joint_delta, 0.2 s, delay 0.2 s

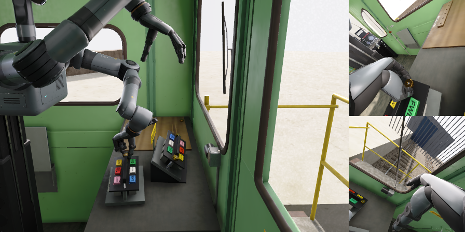R joints 80 65 -35 95 -108 99 -139, 562 -151 518, 0 0 -100, 100 0 0, 96, tips 17 -13 122, 29 106 123, 6 107 125, -18 107 121. L joints 69 32 -85 101 101 -99 -126, 385 49 82, -1 1 -100, 87 -49 -1, 9, tips 16 -28 123, 25 -63 125, 6 -45 63, -14 -42 56. Torso joints 776. Base. Camera 655 -1095 639, -5 95 -31, 100 6 1

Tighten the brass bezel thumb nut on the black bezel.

R501499499500499500501500 L459558550507545587672503t499502500i500497500m500500501r500500500 B500500500
